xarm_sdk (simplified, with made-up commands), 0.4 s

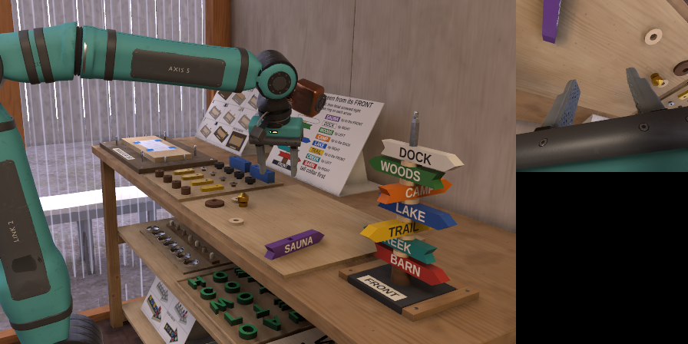R 521 -106 988, 25 19 -95, -61 79 -1, 60. Camera -241 -982 1288, 61 75 -26, 78 -62 1
arm.set_servo_cartesian([521.2, -105.5, 987.6, -179.4, 18.4, -141.9])
arm.set_gripper_position(461)

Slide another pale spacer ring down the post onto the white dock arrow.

arm.set_servo_cartesian([481.0, -22.4, 927.6, -180.0, 39.2, -161.2])
